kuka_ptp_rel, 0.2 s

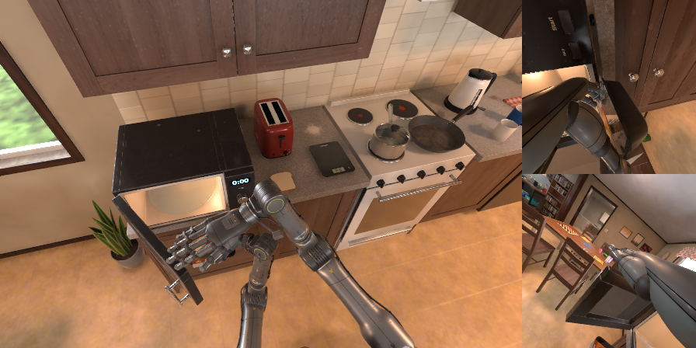R joints 110 -2 62 84 -93 -14, 473 259 1179, -10 43 -90, -24 87 44, 35, tips 66 124 88, 32 171 115, 5 182 121, -21 173 116, -47 145 104. L joints 64 -6 111 -64 -112 -56, 650 264 920, 3 87 -49, -100 0 -6, 114, tips 18 25 141, 25 -130 144, 6 -125 149, -15 -123 145, -34 -122 123. Torso joints 379. Camera 118 207 1952, 62 -16 -77, -25 -97 0

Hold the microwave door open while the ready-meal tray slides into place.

R: PTP_REL {A1 0.89, A2 0.36, A3 -1.21, A4 0.43, A5 0.11, A6 -0.36}
R: GRIP(35.1)
L: PTP_REL {A1 0.83, A2 0.47, A3 -0.24, A4 0.22, A5 -0.65, A6 -0.28}
SET_torso({t1 -17.2})
